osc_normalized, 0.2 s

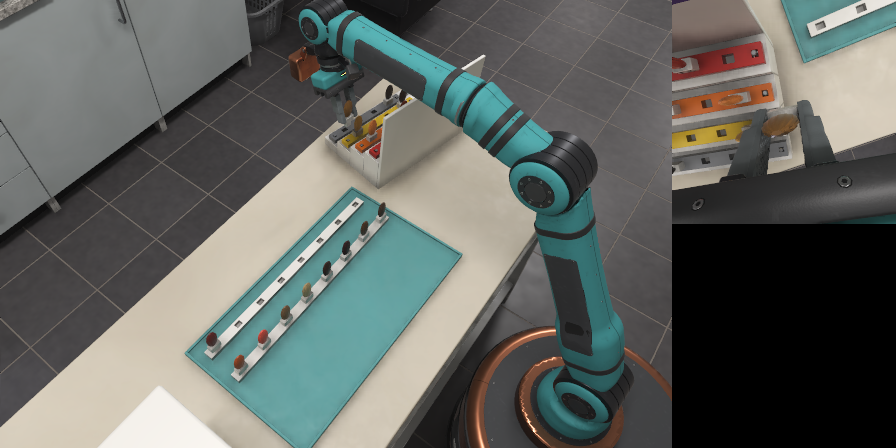R 820 64 186, -34 1 -94, 2 100 1, 25. Base. Camera 150 753 1096, 42 -41 -81, -70 -72 0

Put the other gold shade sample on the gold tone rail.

[0.081, -0.276, -0.009, -0.007, 0.009, -0.026, 0.69, 0.000, 0.000, 0.000]
